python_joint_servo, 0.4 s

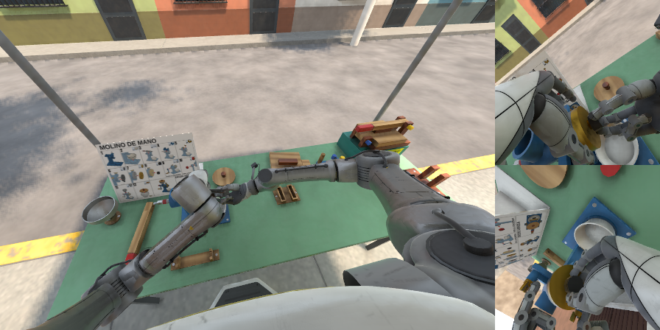R joints 48 45 -79 106 122 -15 109, 510 45 168, 0 97 26, 2 26 -96, 25, tips 15 30 134, 25 71 135, 7 70 135, -11 46 60. L joints 20 18 -51 127 -11 -103 59, 509 71 201, 10 0 -99, -99 -6 -10, 62, tips 10 2 134, 16 -105 135, 7 -47 80, -10 -43 71. Torso joints 824. Base. Head -12 49. Camera 131 -16 759, 64 -13 -75, -20 -98 0
right.servo_j([0.846, 0.787, -1.378, 1.858, 2.134, -0.268, 1.896])
right.gripper.move(0.025)
right.move_thumb(0.015, 0.030, 0.134)
right.move_index(0.025, 0.071, 0.135)
right.move_middle(0.007, 0.070, 0.135)
right.move_ring(-0.011, 0.046, 0.060)
left.servo_j([0.356, 0.306, -0.889, 2.211, -0.191, -1.797, 1.023])
left.gripper.move(0.062)
left.move_thumb(0.010, 0.002, 0.134)
left.move_index(0.016, -0.105, 0.135)
left.move_middle(0.007, -0.047, 0.080)
left.move_ring(-0.010, -0.043, 0.071)
torso.move(0.824)
base.move(0.000, 0.000, 0.000)
head.move(-0.201, 0.852)

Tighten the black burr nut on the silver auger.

right.servo_j([0.840, 0.725, -1.244, 1.651, 2.504, -0.741, 2.346])
right.gripper.move(0.010)
right.move_thumb(0.013, 0.046, 0.130)
right.move_index(0.024, 0.065, 0.134)
right.move_middle(0.007, 0.067, 0.134)
right.move_ring(-0.011, 0.046, 0.061)
left.servo_j([0.356, 0.306, -0.889, 2.214, -0.191, -1.800, 1.023])
left.move_ring(-0.011, -0.043, 0.071)
head.move(-0.200, 0.853)
